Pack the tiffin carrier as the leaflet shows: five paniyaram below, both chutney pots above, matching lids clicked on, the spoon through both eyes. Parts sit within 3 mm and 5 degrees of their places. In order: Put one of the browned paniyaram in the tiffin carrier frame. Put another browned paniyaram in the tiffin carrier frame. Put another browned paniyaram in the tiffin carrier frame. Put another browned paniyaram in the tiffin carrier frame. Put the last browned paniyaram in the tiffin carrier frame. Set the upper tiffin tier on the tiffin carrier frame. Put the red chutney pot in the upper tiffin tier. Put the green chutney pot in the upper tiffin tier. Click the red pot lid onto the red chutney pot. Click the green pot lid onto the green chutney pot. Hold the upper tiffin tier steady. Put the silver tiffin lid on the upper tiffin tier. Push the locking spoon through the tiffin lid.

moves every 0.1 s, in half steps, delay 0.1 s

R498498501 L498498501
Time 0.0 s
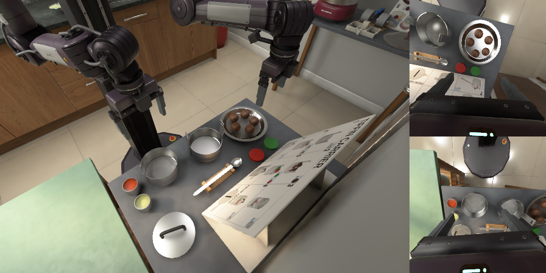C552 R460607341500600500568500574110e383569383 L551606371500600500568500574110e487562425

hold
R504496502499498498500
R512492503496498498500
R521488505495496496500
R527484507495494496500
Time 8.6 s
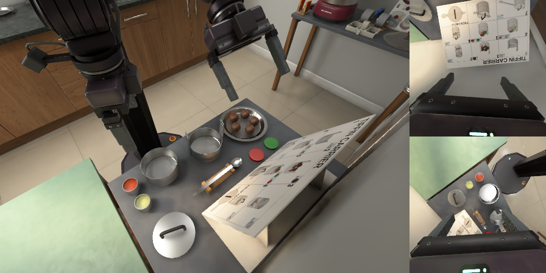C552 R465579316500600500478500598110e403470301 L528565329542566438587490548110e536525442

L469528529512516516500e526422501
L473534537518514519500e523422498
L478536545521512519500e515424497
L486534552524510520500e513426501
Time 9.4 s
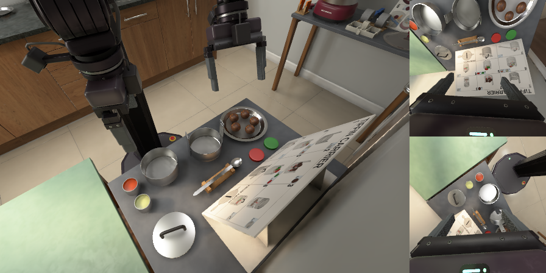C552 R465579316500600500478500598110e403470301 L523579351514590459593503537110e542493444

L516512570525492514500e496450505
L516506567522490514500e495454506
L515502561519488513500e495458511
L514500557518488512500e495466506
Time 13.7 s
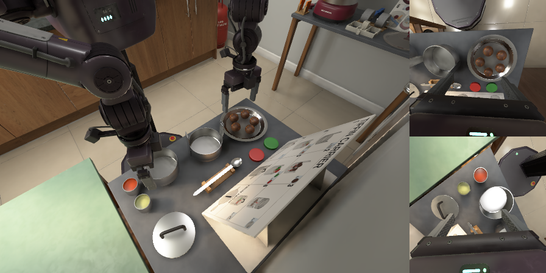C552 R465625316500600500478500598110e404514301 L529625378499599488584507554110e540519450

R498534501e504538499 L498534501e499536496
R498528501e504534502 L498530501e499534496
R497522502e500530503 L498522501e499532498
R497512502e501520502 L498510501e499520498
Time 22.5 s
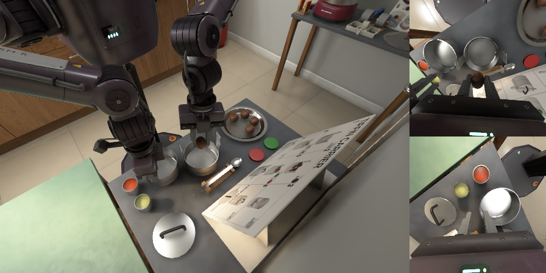C552 R465632315500600500478500598026e403523300 L498621335495599489598507516029e526530409

hold
hold
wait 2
L500510503
L500528503
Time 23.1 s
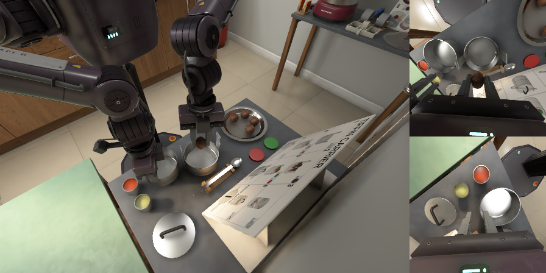C552 R465632315500600500478500598026e403523300 L498622335495599489598507516029e526531409

L500560503e498532487
L501586504500502500500e493540480
L501592502
L500586500
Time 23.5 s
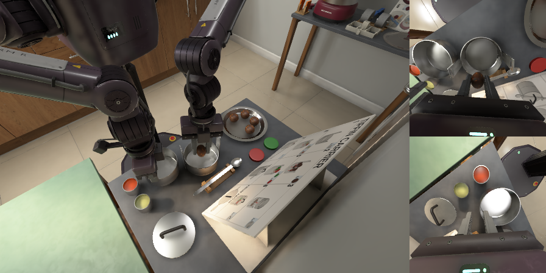C552 R465632315500600500478500598026e403524300 L498637335495599490599507515029e525539406

L500572500
L500556500
L500534500
L500516503
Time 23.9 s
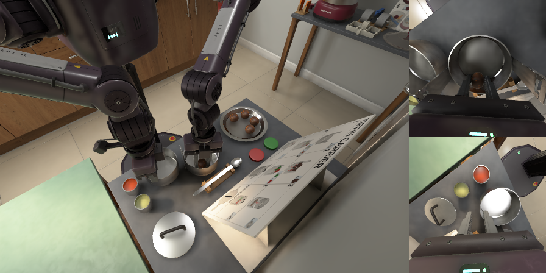C552 R465632315500600500478500598026e403524300 L498652334495599490599507515029e523547403

L500506503
hold
hold
L500498503500500500510
hold
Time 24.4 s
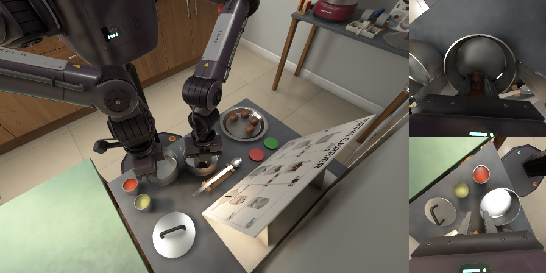C552 R465632315500600500478500598026e403524300 L498653334495599490599507515029e523548403

hold
hold
hold
hold
L500496503
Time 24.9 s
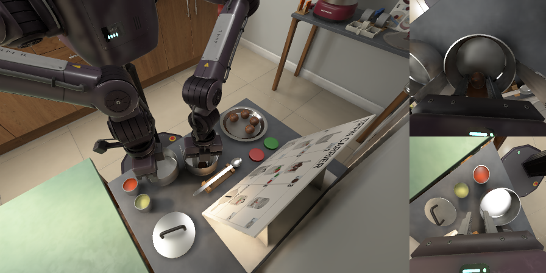C552 R465632315500600500478500598026e403524300 L498653334495599490599507515039e523548403

L500486503
L501472504
L500452507e505468506
L500430507502502499500
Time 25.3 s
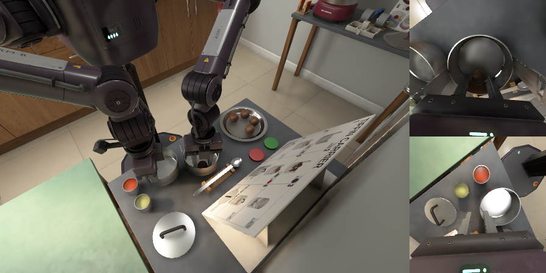C552 R465632315500600500478500598026e403523300 L498647334495599490599507515039e524544404

L503412510506506498500
L507404520510512500500
L518410539510514500500
L531424559512514499500e513444538
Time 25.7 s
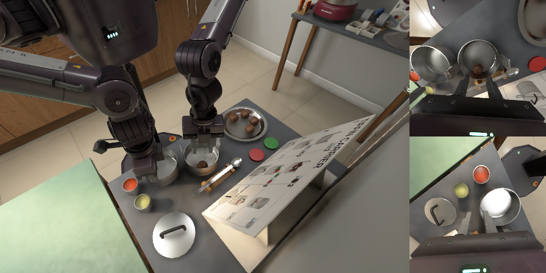C552 R464632315500600500478500598026e403523300 L500627339495600496600505508039e526532408

L542456578512514499500e518458546
L550486590512514496500
L551510594512514496500
L551526594510512497500
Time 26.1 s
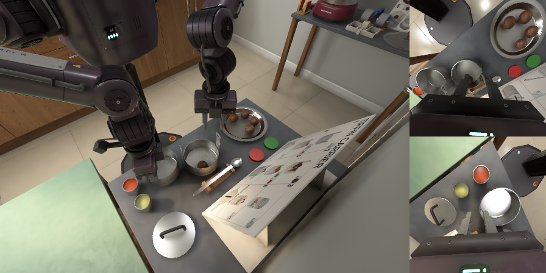C552 R465632316500600500478500598026e403524300 L510623357497600505600503498039e531526420

L550532592510512497500e524500550
L550532590512514496500
L550530590512514496500
L547534589509512496500
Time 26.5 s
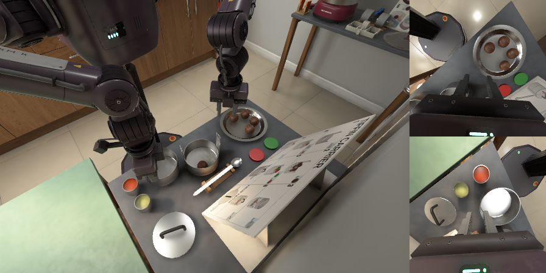C552 R465632315500600500478500598026e403524300 L521630377500599513599501488039e536526432

L542546578509512496500
L534554564509512496500
L521546536508510497500e503516493
L507530513505506496500
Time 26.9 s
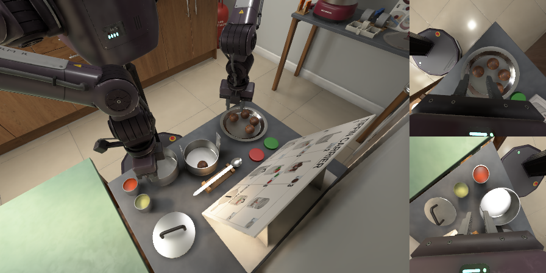C552 R465632316500600500478500598026e403524300 L529641391504598519598500479039e539530437

L498512501
L497502502
hold
hold
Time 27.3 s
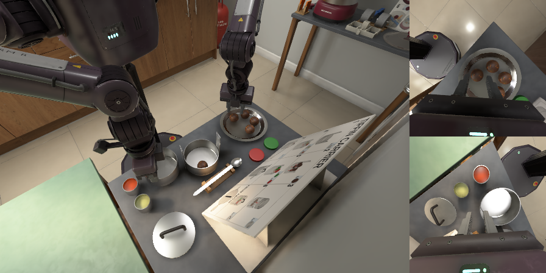C552 R465632316500600500478500598026e403524300 L529643391505598520598499478039e538531435

L500510500500500500508
L499522498
L498534501e505530494
L498542501e508542497
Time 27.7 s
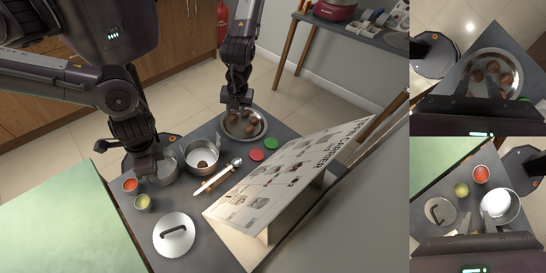C552 R465632315500600500478500598026e403524300 L529647391505598520598499478039e539535434

L498534501e504536492
L500522503
L498510501
hold
